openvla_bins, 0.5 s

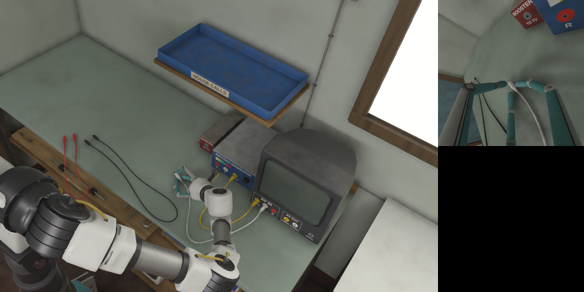R -149 118 1579, -53 -21 82, 22 90 38, 22, tips 0 -18 199, 15 9 199, -15 9 200. Base. Camera 1283, 8 -66 -74

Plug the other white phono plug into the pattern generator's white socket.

127 132 133 128 127 128 31 128 128 128 127 128 128 129 128 128 128 128 128
